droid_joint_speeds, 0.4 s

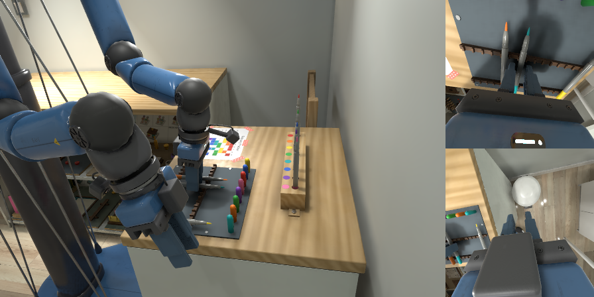R joints 21 5 103 7 -89 -20, 510 -352 913, 34 0 -94, 0 -100 0, 24. L joints -37 18 72 4 -96 -143, 426 -63 830, -12 0 -99, 0 -100 0, 22. Torso joints 757. Base. Camera 676 -674 1273, -24 85 -48, 97 22 -9

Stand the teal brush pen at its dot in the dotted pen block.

[0.00, 0.00, 0.00, 0.00, 0.00, 0.00, 0.74, 0.00, 0.01, -0.07, 0.00, 0.06, 0.00, 0.77, 0.000, 0.000, 0.000, 0.000]
